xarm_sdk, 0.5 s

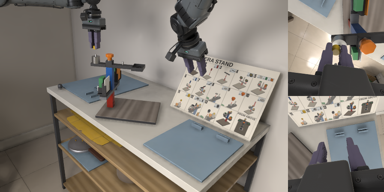R 351 -311 277, 53 0 -85, 0 -100 0, 43. L 205 150 308, 0 1 -100, 36 -93 0, 17. Base. Camera -359 -756 511, 65 65 -39, 72 -69 4
right.set_servo_cartesian([350.5, -310.8, 277.4, -180.0, -32.0, 0.1])
right.set_gripper_position(386)
left.set_servo_cartesian([204.7, 150.2, 307.7, -179.8, -0.4, 21.4])
left.set_gripper_position(152)
base.move(0.0, 0.0, 0.0)

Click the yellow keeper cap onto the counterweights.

right.set_servo_cartesian([350.3, -310.8, 277.4, -180.0, -32.0, 0.1])
left.set_servo_cartesian([197.4, 136.5, 295.1, -180.2, 0.0, 21.4])
left.set_gripper_position(0)
base.move(0.0, 0.1, 0.0)
